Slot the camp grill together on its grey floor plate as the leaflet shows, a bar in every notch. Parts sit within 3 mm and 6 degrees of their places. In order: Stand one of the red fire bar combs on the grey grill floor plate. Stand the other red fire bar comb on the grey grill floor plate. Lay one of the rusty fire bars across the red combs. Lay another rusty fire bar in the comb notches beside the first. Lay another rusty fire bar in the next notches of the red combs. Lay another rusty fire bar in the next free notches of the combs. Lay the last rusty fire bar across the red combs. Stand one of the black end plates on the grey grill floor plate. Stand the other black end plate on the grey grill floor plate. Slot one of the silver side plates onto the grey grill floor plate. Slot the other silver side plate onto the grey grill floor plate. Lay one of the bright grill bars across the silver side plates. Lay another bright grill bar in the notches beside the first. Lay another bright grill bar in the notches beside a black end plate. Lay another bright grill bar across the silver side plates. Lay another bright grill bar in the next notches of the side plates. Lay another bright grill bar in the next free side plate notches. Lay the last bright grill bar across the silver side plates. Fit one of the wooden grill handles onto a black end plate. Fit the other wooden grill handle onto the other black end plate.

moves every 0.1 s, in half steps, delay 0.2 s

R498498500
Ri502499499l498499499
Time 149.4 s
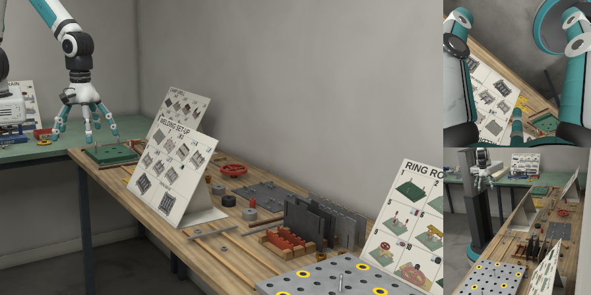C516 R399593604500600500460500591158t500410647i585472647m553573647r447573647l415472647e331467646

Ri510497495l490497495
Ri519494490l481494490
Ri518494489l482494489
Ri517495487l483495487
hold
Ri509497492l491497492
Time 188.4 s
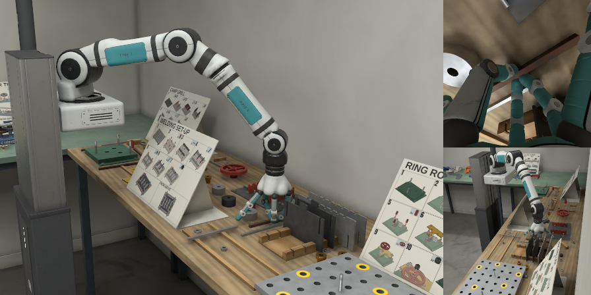C516 R542665613501600500552499415006t500488645i608465634m506509646r494509645l392465634e471531630

Ri494502504m490485488l506502505
Ri494502504
hold
R492502501i495502503
R492496501
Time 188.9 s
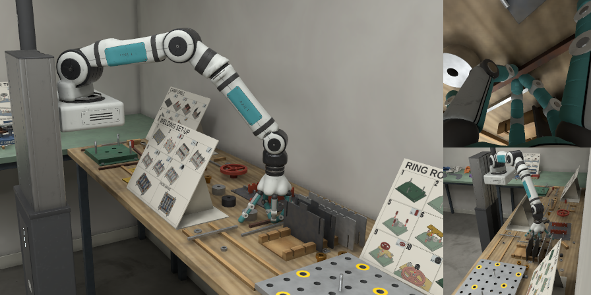C516 R542665613501600500552499415006t500489645i598468641m506509645r494509645l400468640e471531630

R494490501
R496482501i497501502m490484488
R498468500
R498452500
R498430502
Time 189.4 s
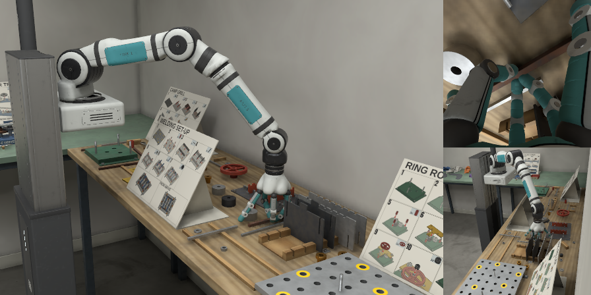C516 R542663613500600500552500415006t500488645i594470643m506509646r494509646l400468640e470528630

R496412502
R493400507500504500500i501500499r509485489
R488398516500510500500
R478414531500518502500
R468444548502528502500i498500501m491484488
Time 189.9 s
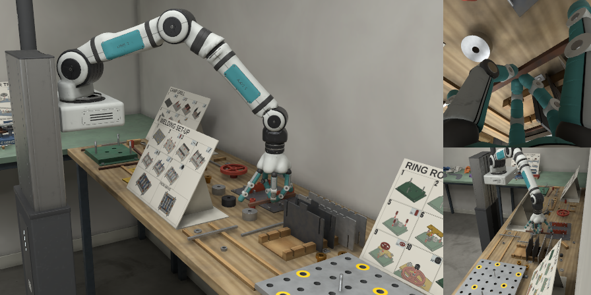C516 R541639615501600500549499413006t500488645i593470644m506509646r493509646l400468640e464511632

R467472559502534500500
R473488558500536500500
R483494557500536500500
R493496553500536500500
R500498550500536500500
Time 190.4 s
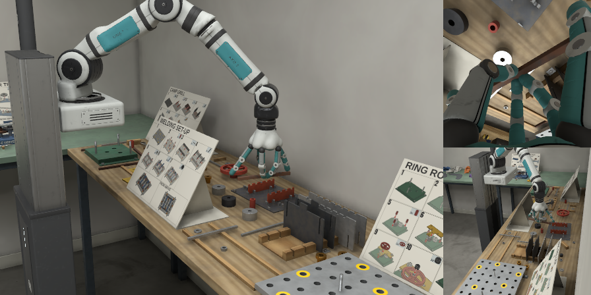C516 R535631628500600500524500403006t500488645i591470645m506509646r493509646l400468640e459500639

R506498550500536500500
R512498549502534500500
R516498548502534500500
R518498546500536500500
R520496548500536500500
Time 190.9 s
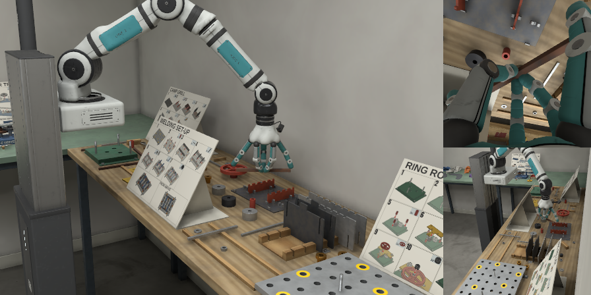C516 R537631641500600500490500400006t500488645i591470645m506509646r493509646l400468640e460501646

R522496548500536500500
R524498545500536500500
R524498545500534498500
R522498546500534498500
R522496548502536500500
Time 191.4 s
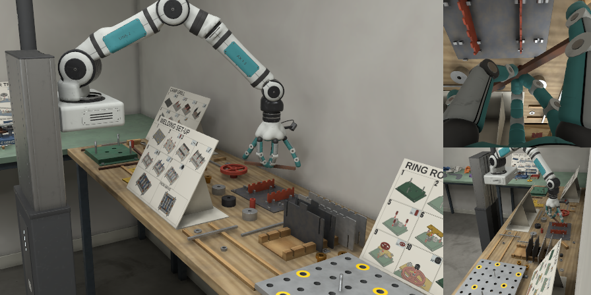C516 R544631654500600500457500410006t500488645i591470645m506509646r493509646l400468640e463506652

R524496545502536500500
R524498545500536500500
R524500545500536498500
R522514544500532498500
R519542538500528500500
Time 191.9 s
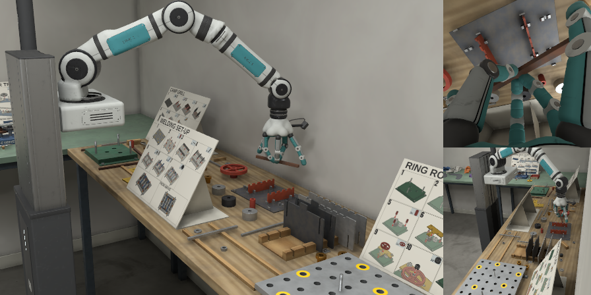C516 R551631667500600500430500429006t500488645i591470645m506509646r493509646l400468640e466513658

R513564527500520500500
R506576513500510500500
R500568502502504498500r508484488
R498552498
R498528498
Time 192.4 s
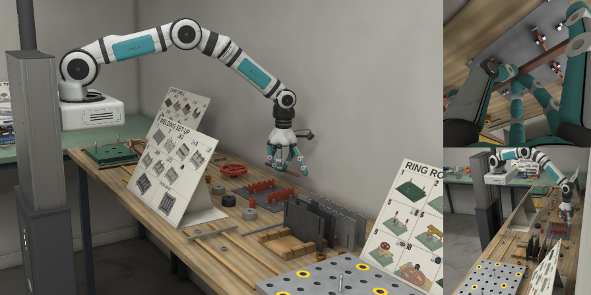C516 R555646674499600499417499444006t500488645i591470645m506509646r493509646l400468640e471528662

hold
R498500500
hold
hold
R498496498m492483488r508485489
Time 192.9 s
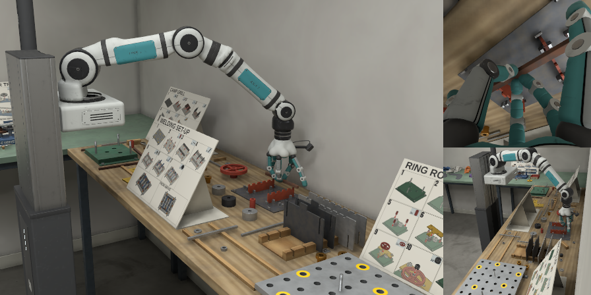C516 R555652674501600500417501444006t500488645i591470645m506508645r493508645l400468640e472531662

hold
hold
hold
R498504498
R500512498500498502500
R500514500
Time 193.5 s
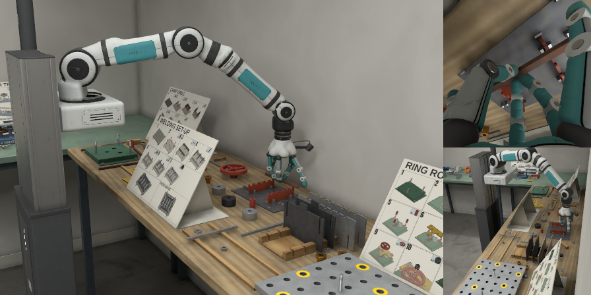C516 R555652674501600500417501444006t500488645i591470645m506508646r493508645l400468640e472531662

R500512500
hold
hold
hold
R498498500
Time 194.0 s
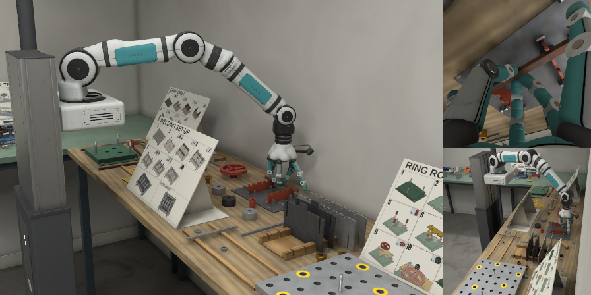C516 R555656674500600500418500443006t500488645i591470645m506508645r493508645l400468640e473534662

hold
hold
R498500500
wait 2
Rt500515491m494487492r506488492
R498498500t500505497m498495497r502496497
Rt500499500m500501500r500501500
R498496500
Rm501500500r499500500
R498496500t500500499m501500499r499500499
R498494498t500498499m501501499r499501499
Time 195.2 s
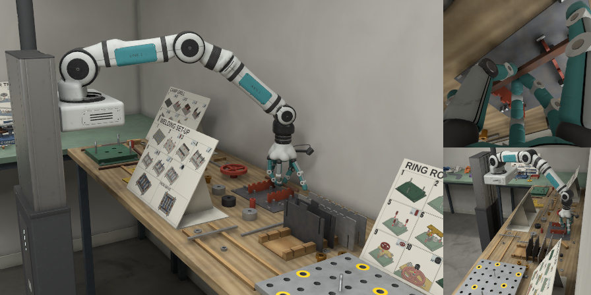C516 R555656674500600500418500443010t500486646i591470645m507510646r493510646l400468640e473534662

R498492498
R498490498
R498490500t500500501i506498496m501502501r499501501l496499497
R498488500t500500501i512496492m502502501r499502501l494498495
R498488500t500499501i516495489r499502501l491497492
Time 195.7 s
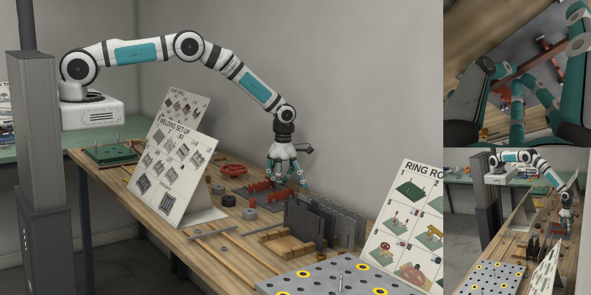C516 R555654674500600500418500443013t500484645i591470645m508511645r492511645l400468640e472533662

Ri514496490l492497493
R498496498i510497492l493497494
Ri506498495m500501500l495498496
Ri504499497
Rl499500499
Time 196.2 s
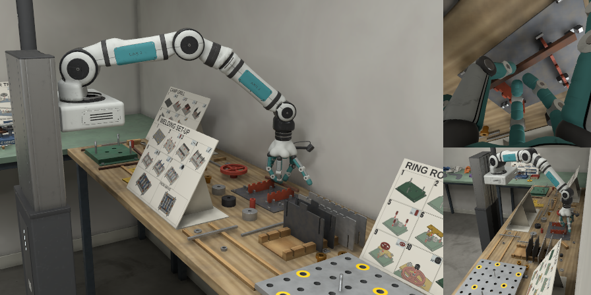C516 R555653674500600500418500443017t500483646i610464631m510513646r491513646l388464630e472532662

hold
R498486500
R498468500l498499498
R496444501l497499497
R492424501
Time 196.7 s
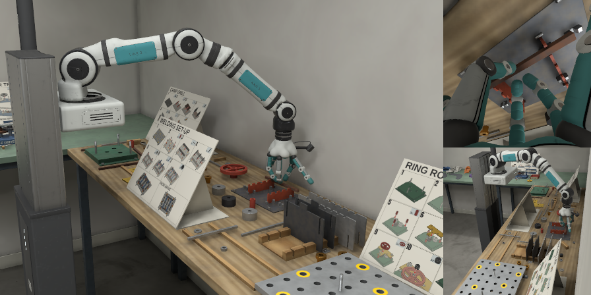C516 R555650674500600500418500443017t500483646i613464629m510514646r491513646l390464631e472530662

R477418511500496500500
R451428526500490500500
R426450540498486500500
R413476547498484500500
R408492552500482500500
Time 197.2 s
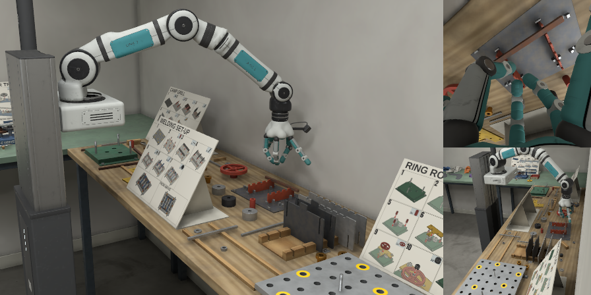C516 R548633678500600500421500439017t500483646i613464629m510514646r491513646l389464631e464510664

R406496552500482502500
R406496550500482502500
R406496550500482502500
R406496550500482502500
R406496550500482500500
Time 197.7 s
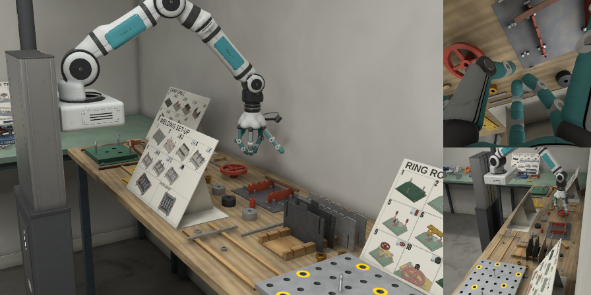C516 R523631693500600499432500427017t500483646i613464629m510514646r491513646l389464631e453496671

R406496552502482500500
R408496552502482502500
R408496550500482502500
R408496550500482502500
R406496550500482500500
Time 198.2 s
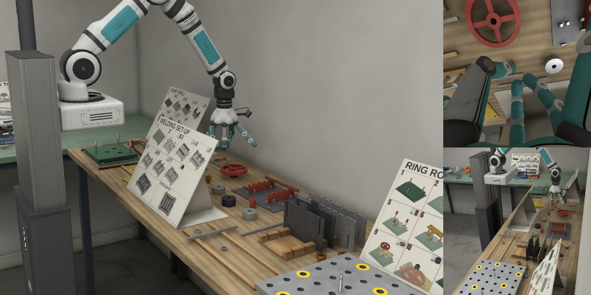C516 R496630709500600500447500415017t500483646i613464629m510514646r491513646l389464631e441487679

R408496550500482500500
R407498548500482502500
R408498550502482502500
R408496552502482502500
R410496554500482502500
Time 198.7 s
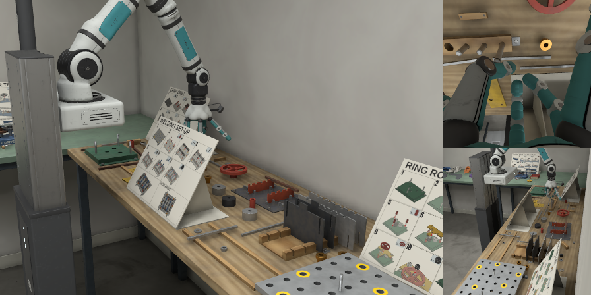C516 R471630724500600499462500407017t500483646i613464629m510514646r491513646l389464631e429482687

R412496553500482502500
R412496555502482500500
R413496557502482500500
R413496559500482502500
R415496561500482502500
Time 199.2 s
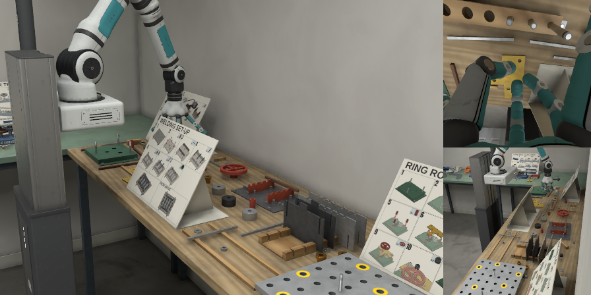C516 R447629740501600500479500402017t500483646i613464629m510514646r491513646l389464631e416480695

R417496563502482502500
R418496565502482502500
R419496565500482502500
R420496567500482500500
R422496568502482500500
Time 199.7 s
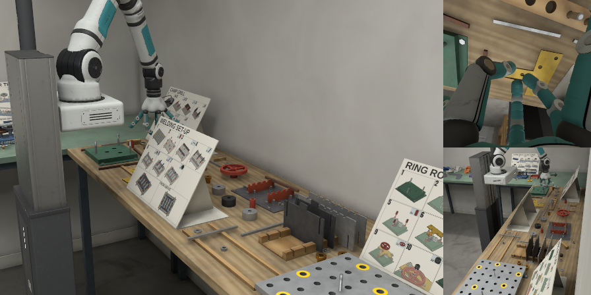C516 R426629757500600500494500400017t500483646i613464629m510514646r491513646l389464631e405482703

R422496568502482502500
R422496568500484502500
R422496568500482502500
R422496568502482500500
R422496568502482500500
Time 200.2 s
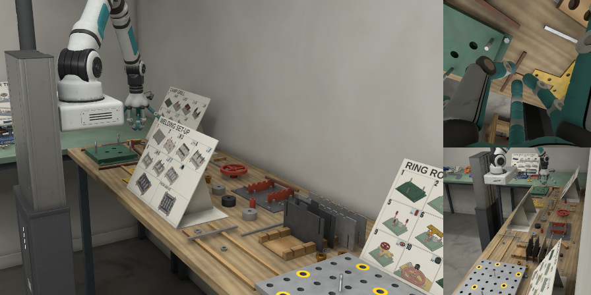C516 R405628776500600499511499401017t500483646i613464629m510514646r491513646l389464631e394488712

R422494568500482502500
R422494568500482502500
R422496570502482500500
R422496570502482500500
R422496568502482502500
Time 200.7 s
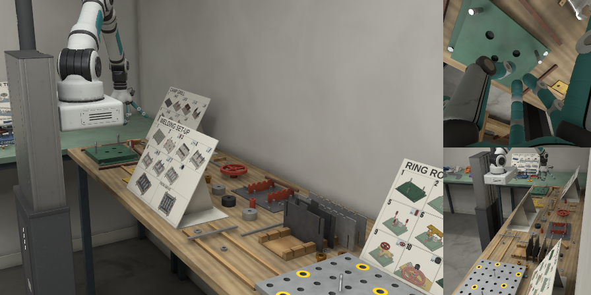C516 R384627796500600499528499404017t500483646i613464629m510514646r491513646l389464631e384498721

R422496568502482502500
R422496568500482500500
R426496566500484500500
R431496561502484502500
R442496550502486502500
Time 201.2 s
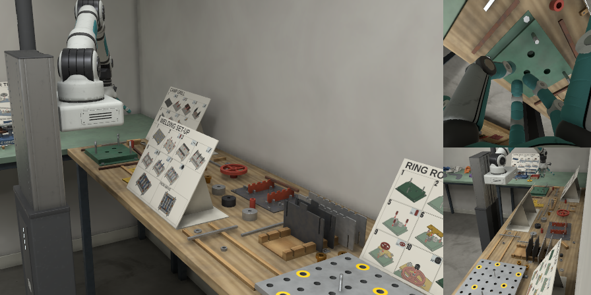C516 R363627816501600499544499410017t500483646i613464629m510514646r491513646l389464631e374515730

R458496536502490500500
R476496521502494500500
R491496507
R498498498
hold
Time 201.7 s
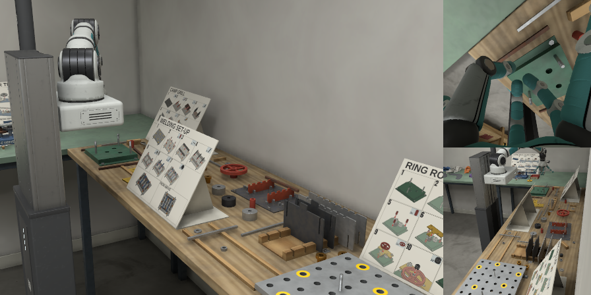C516 R351627827501600500553500415017t500483646i613464629m510514646r491513646l389464631e370527733

hold
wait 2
R501496496
hold
R501496496
hold
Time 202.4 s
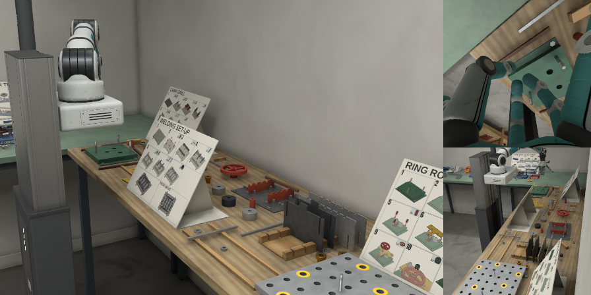C516 R351627827500600500552500415017t500483646i613464629m510514646r491513646l389464631e370527733

hold
R501514492
R504532487
R506552483
R508566481
R508580481
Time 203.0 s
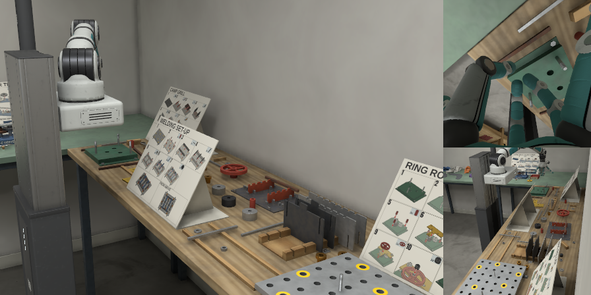C516 R352633826500600500552500415017t500483646i613464629m510514646r491513646l389464631e370528734

R506584485
R503584490
R501578494
R499564496
R500548498
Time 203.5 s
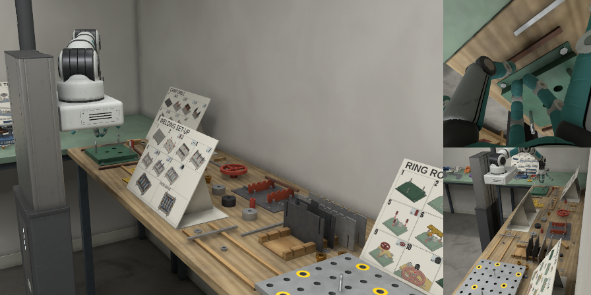C516 R353654823500600500552500415017t500483646i613464629m510514646r491513646l389464631e370541736

R500534498
R501524496
R501510496
Rt500500501m500499501r500499501
Rt500504501m498497501r502497501
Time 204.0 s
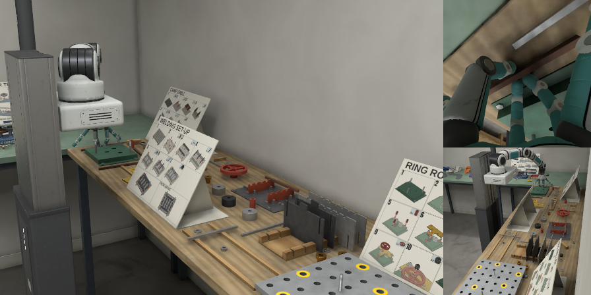C516 R353664823500600500552500415017t500484646i613464629m509514646r491513646l389464631e370549736

Rm498496500
Rt500505500m497495500r503496500
Rt500506500m497495500r503495500
Rt500505497m498496497r503496497l499500499
Rt500513491i497501502m493490492r507490492l501501501
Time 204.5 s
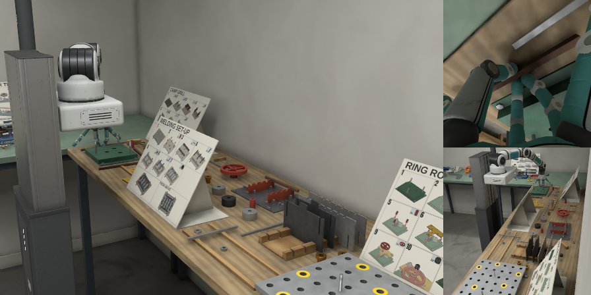C516 R353664823500600500552500415010t500487647i613464629m507511647r492511647l389464631e370549736

Rt500521485i494502505m489485487r511485487l504501504
Rt500521484i494502505m489484487r511484487l506502505
Rt500521485i494502505l506502505
Ri494502505r510485488l506502504
Rt500521486i494502504m490485489r510485489l505502504
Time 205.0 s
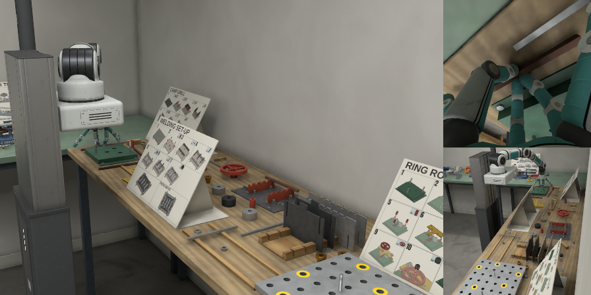C516 R353664823500600501552500415006t500489646i607466634m506509646r494509646l394466635e370549736

Ri494502504l504501503
Ri493502504l505501503
R501498494i493502504l501500501
R501492494i493502504
R501484494i493502504l501500500
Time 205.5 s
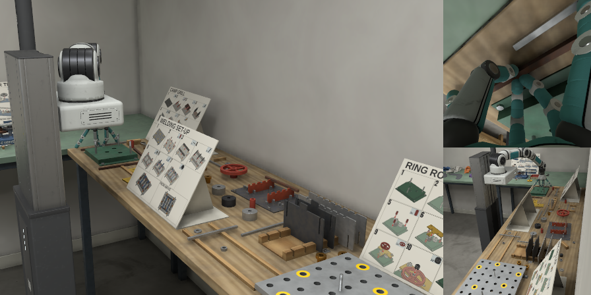C516 R353664823500600501552500415006t500489646i598468640m506509646r494509646l402468641e370549736

R499474496m490484488l501500500
R500456498i496501502l501501501
R500438498i497501501r510484488l504502502
R502414498l503501502
R505400493l501500500
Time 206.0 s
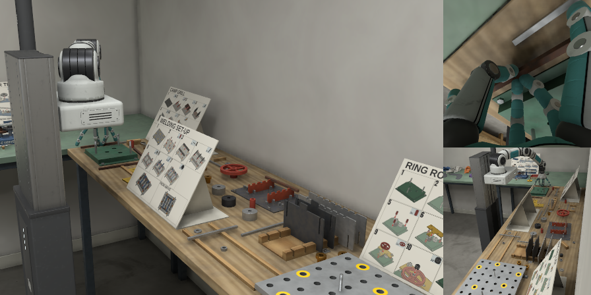C516 R353658823500600500552500415006t500489646i590470645m506509646r494509646l402468641e370541736

R522400481498496500500l502500501
R540412467498490500500
R560436452500486500500
R575460440500482500500
R584480435500480500500
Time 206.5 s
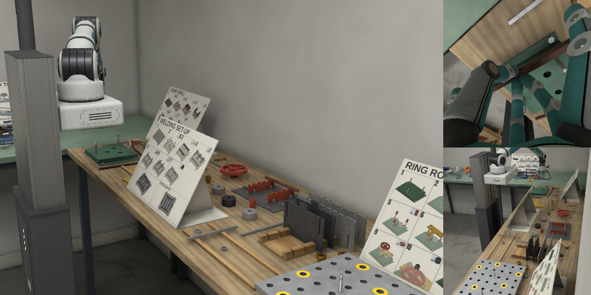C516 R361633817500600500558500418006t500489646i589471645m506509646r494509646l407469644e374516730

R586492435498480500500
R586498433498480500500
R584498433500480500500
R584496433500480498500
R586496435500480498500
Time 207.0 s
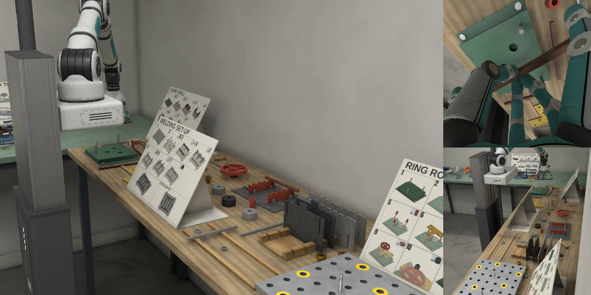C516 R382631801499600500571501429006t500489646i589471645m506509646r494509646l407469644e386500722

R586498435500480500500
R584498433498480500500
R584496433498480498500m491484488r509484488
R584496433500480498500
R584498433500480500500
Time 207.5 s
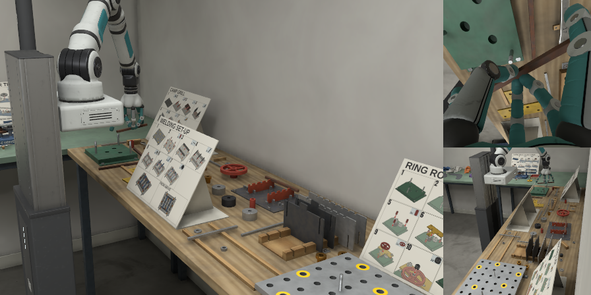C516 R408631781500600500584500446006t500489646i589471645m506509646r494509646l407469644e397491715

R586498435500480500500
R586498435500480498500
R584496433500480498500
R584496433500480500500
R584496435500480500500
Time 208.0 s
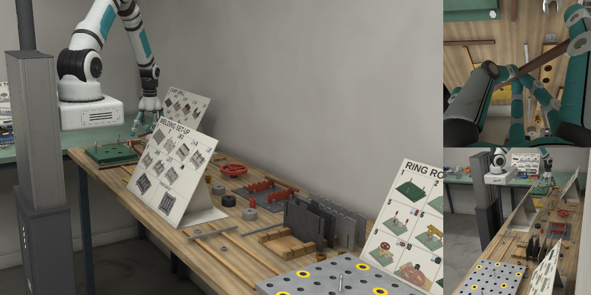C516 R431631763500600500593500463006t500489646i589471645m506509646r494509646l407469644e409486706

R584498433500480498500
R584498433500480498500
R584496433500480498500
R584496435500480498500
R584498435498480500500
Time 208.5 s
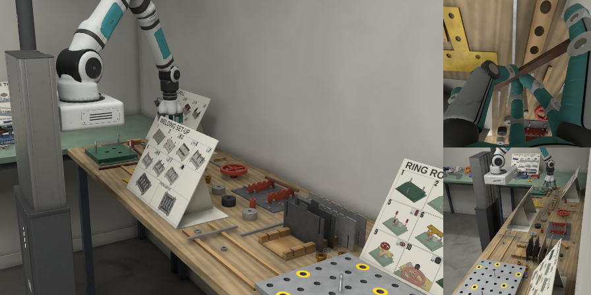C516 R452631747500600501598500479006t500489646i589471645m506509646r494509646l407469644e421484697

R584498433498480500500
R586498433500480498500
R586496435500480498500r508484489
R584496435500480500500
R584498433500480500500
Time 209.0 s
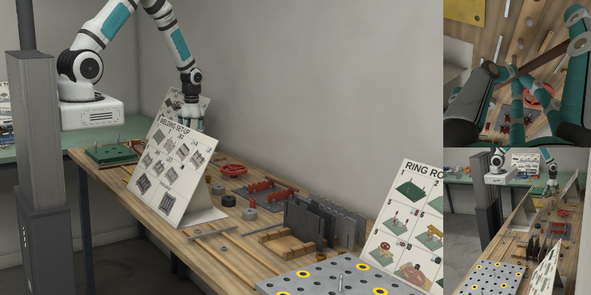C516 R475631729500600500600500498006t500489646i589471645m506509646r494509646l407469644e432485688

R584498433500480498500
R584498435500480498500
R584498433500480498500
R584496433500480498500m492483489
R584496433500480500500
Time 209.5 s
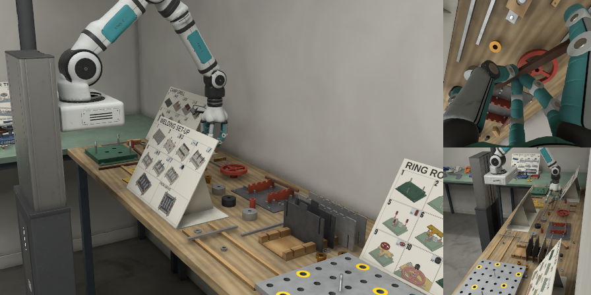C516 R498631712499600501598500518006t500489646i589471645m506509646r493509646l407469644e444489679

R584498435500480500500
R584498435498480498500
R584498435498480498500
R584498435500480498500
R584498435500480500500
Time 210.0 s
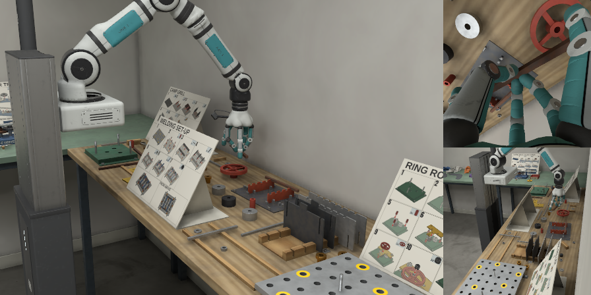C516 R522631694500600500593500536006t500489646i589471645m506509646r493509646l407469644e454497670

R584498435500480500500
R581504437500480498500
R570526445500484498500
R555550457500488498500
R531570474500492498500
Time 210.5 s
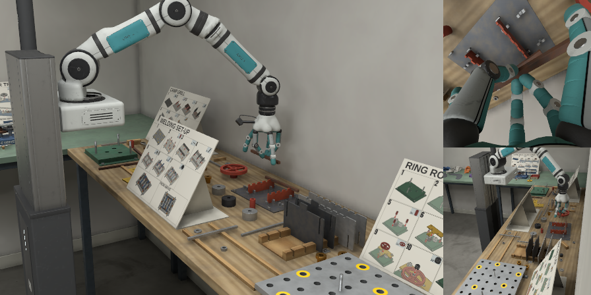C516 R544632676499600500585500553006t500489646i589471645m506509646r493509646l407469644e465511661

R511576491
R500564500
R496544501
R498520500
hold
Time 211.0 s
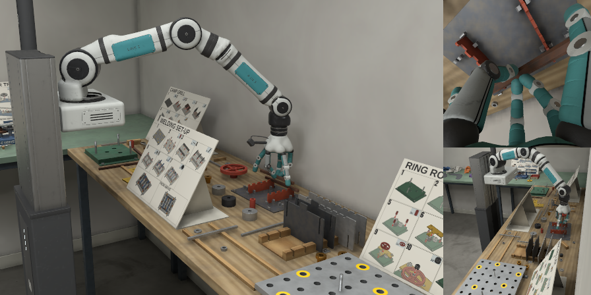C516 R551651671500600500582500557006t500489646i589471645m506509646r493509646l407469644e471526660

R498496500
hold
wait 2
R496496501
Rm492483488r507483489
R496498502
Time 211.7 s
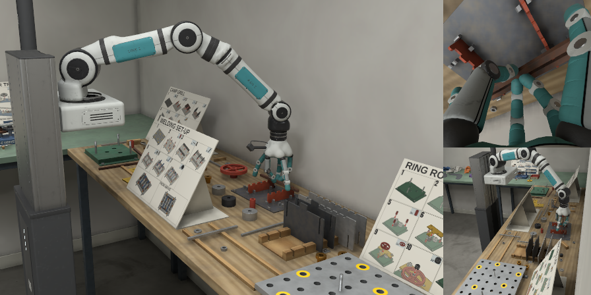C516 R550652672500600500582500557006t500489646i589471645m506509646r493509646l407469644e471526660

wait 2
R498496498
R498500498
R499506496
R499512496
R500512498
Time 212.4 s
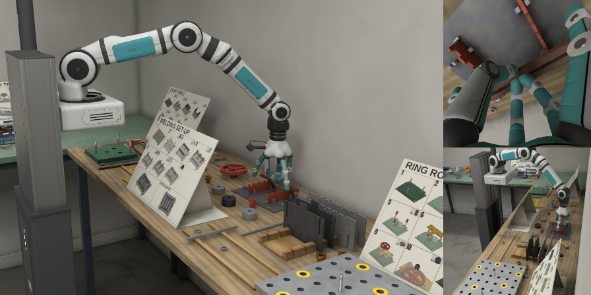C516 R550653672500600500582500557006t500489646i589471645m506509646r493509646l407469644e471527660

R498510500
hold
hold
R498498498t500517490m494487492r505488493
R498496498t500506497m498496498r502496498
